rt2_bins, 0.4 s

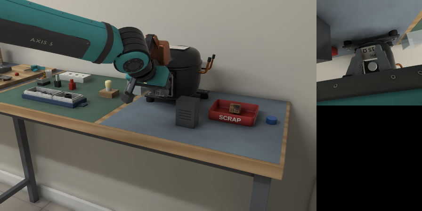R 709 -62 75, 71 22 -67, -30 96 0, 29. Camera 119 -593 345, 69 63 -37, 67 -74 0

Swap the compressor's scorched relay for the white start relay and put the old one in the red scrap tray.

0 132 128 127 128 128 128 254
